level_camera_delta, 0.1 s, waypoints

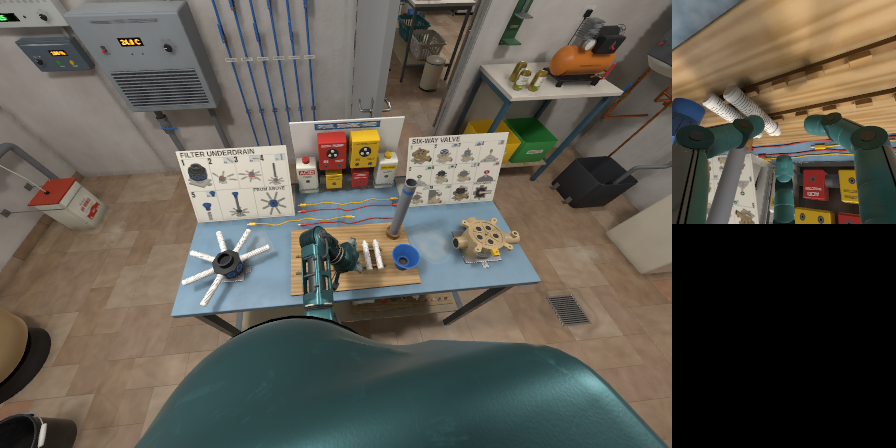R 54 768 396, 28 84 47, -67 -18 72, 44, tips 0 -30 153, 27 15 153, -26 15 153. Base. Head -26 55. Camera 1711, 0 82 57, 100 0 0

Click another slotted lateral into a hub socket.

R520501505494502492501t500500500i501501500m501500499 B500500500 E505500
